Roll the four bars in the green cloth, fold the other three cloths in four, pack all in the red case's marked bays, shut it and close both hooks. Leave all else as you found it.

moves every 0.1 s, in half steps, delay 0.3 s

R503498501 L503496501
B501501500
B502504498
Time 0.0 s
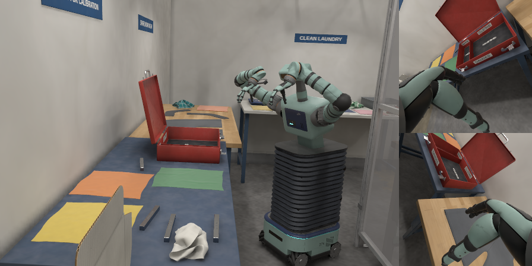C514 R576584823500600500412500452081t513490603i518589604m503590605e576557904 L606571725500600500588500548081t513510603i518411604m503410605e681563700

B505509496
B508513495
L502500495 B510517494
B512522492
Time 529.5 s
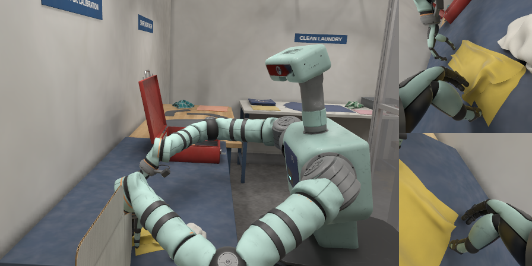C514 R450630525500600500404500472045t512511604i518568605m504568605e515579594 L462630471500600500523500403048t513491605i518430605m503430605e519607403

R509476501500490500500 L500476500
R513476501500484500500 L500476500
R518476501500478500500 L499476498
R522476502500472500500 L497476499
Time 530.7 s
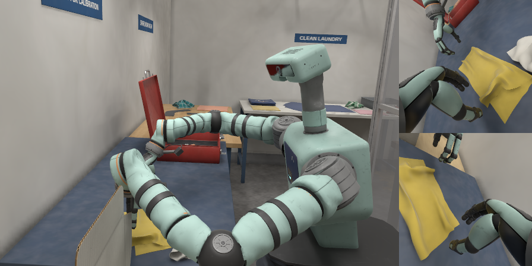C514 R459616525500600500426500433045t512511604i518568605m504569605e519574601 L460615470500600500523500403047t513491605i518431605m503431605e515598403

R520484501499474498500 L497484499
R517486500500478500500 L499486498
R513488499500486500500 L500488500
R506492500500494500500
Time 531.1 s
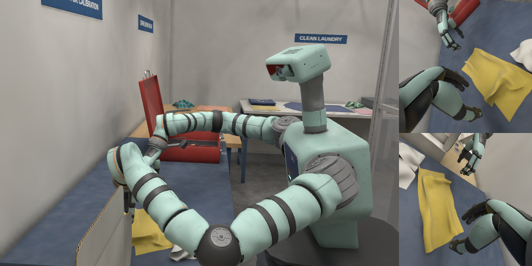C514 R464612525500600500445500416045t512511604i518568605m504569605e521574603 L459612469500600500523500403047t513491605i518431605m503431605e514595403

hold
hold
R504502494500494500500 L502502506500498500500e498510512
R507508486500486500500 L502506510
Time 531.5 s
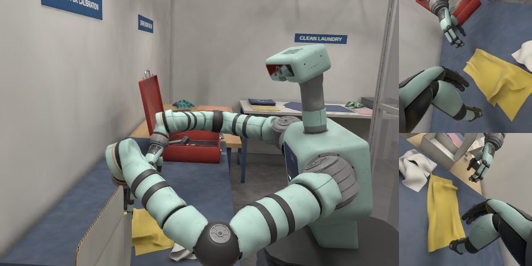C514 R466610525500600500455500411045t512511604i518568605m504569605e521574604 L458610469500600500523500403047t513490605i518431605m503431605e513594404

R508510482500482500500 L500508517500498500500
R510512481500480500500 L499512520500496500500
R510514477500478500500 L500514522
R511514474500474500500 L501514523501496502500
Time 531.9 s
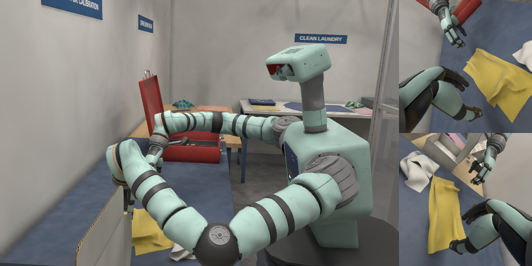C514 R467611524500600500460500408045t512511604i518568605m504569605e520575602 L458611470500600500524500403047t513490605i518431605m503431605e513595405

R512514471500472500500 L500514526501496502500
R512516471500472500500 L500516526500496500500
R512518471500472500500 L500516528500496500500
R513518469498470501500 L500516528501496502500
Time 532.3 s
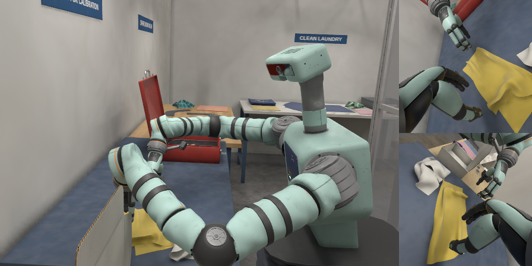C514 R468615519500600500476500403045t512511604i518568605m504569605e517579598 L457615475500600500527500404047t513490605i518431605m503431605e513598408

R513516469498470501500 L500518528501496502500
R512516471500472500500 L500518526500494500500
R513516473501472502500 L499516524
R511516474501474502500 L499514524501496502500
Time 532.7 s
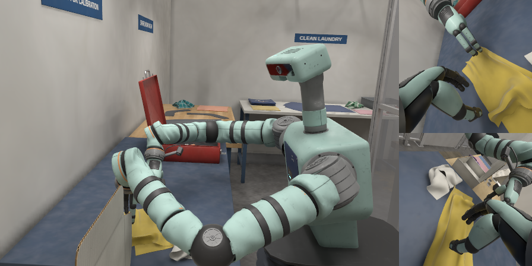C514 R470619512500600499499499400045t512511604i518568605m504569605e514583592 L457619481500600500529500404047t513490605i518431605m503431605e512600412

R510514477500476500500 L501512523501496502500
R510512477500478500500 L502512521
R510510481500482500500 L500510517500498500500
R507506486500486500500 L501508514500498500500
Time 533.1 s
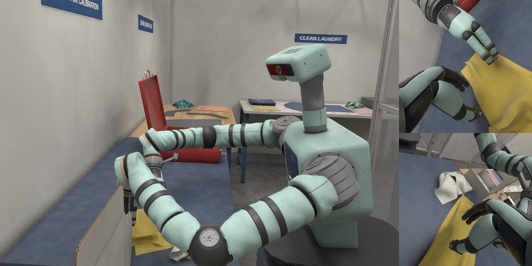C514 R473623506500600499520499402045t512511604i518568605m504569605e512586584 L456623486500600500533501405047t513490605i518431605m503431605e511603415

R505502491
hold
hold
hold
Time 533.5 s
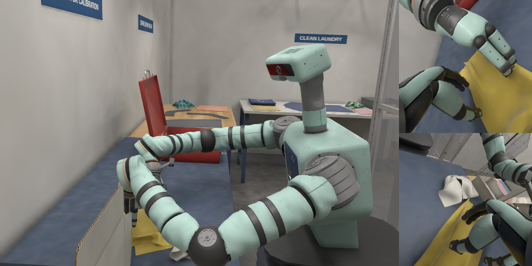C514 R474626502500600499534499406045t512511604i518568605m504569605e510588578 L456626490500600500534501406047t513490605i518431605m503431605e511604418

R503502501 L503502501
R504508499 L503510503
R506514498 L504516505
R506516498 L504516505
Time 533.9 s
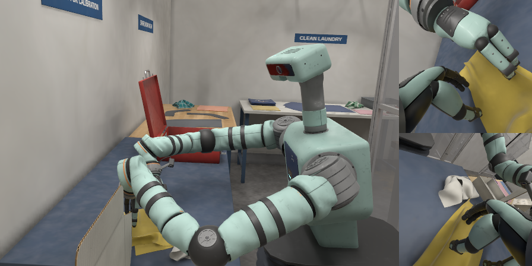C514 R474627501500600499534499406045t512511604i518568605m504569605e510588578 L456626491500600501534501406047t513490605i518431605m503431605e511604418

R506518498 L504516505
R505518496 L504518505
R504514499 L503516503
R504510499 L503512503
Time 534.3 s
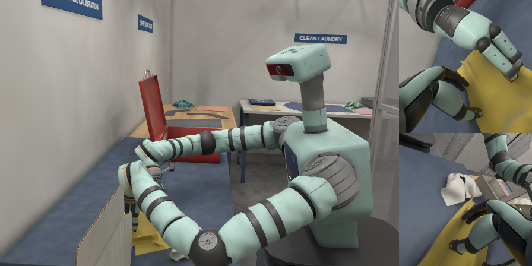C514 R475630501500600499534499406045t512511604i518568605m504569605e510590578 L456630491500600501534501406047t513490605i518431605m503431605e512606419

R504504499
R504502499500498500500t501499500 L504502500
hold
R501502502500500500500
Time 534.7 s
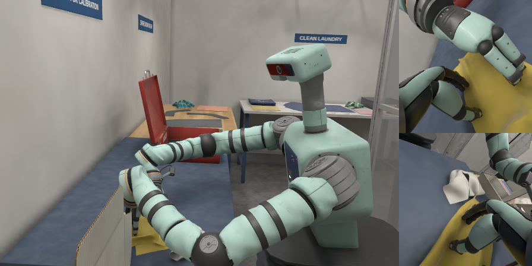C514 R475633500500600499534499406045t512510604i518568605m504568605e511593577 L456633492499600501534501406047t512491605i518431605m503431605e512608419

Rt501503500i500497500m500498500 Lt501497500i500503500m500503500
Rt501505500i500495500m500495500 Lt501495500i500505500m500505500
hold
Rt500505500i500495500m500495500 Lt501495500i500505500m500505500
Rt500505500i500495500m500495500 Lt501495500i500505500m500505500
